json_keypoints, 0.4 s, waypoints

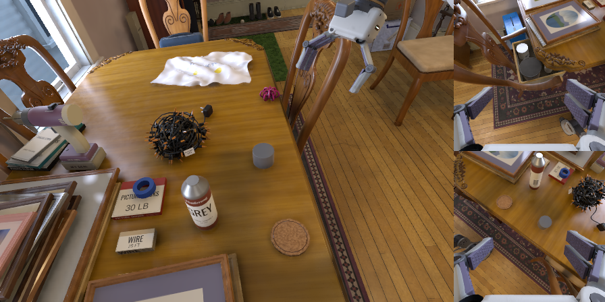R 348 -473 259, 47 21 -86, 49 -87 6, 120. L 364 313 268, 60 -14 -79, -34 -93 -10, 120. Camera 597 -13 556, -1 -71 -71, -98 14 -12
{"right": {"points": [291.0, -498.0, 362.0, 313.2, -412.7, 254.6, 382.2, -534.1, 263.5]}, "left": {"points": [292.2, 329.5, 363.0, 339.9, 247.6, 261.5, 388.1, 378.3, 275.1]}}

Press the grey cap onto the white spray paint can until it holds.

{"right": {"points": [331.8, -489.8, 301.9, 380.4, -412.4, 197.3, 410.2, -549.0, 203.7]}, "left": {"points": [292.3, 329.6, 362.9, 340.0, 247.5, 261.4, 388.2, 378.3, 275.0]}}
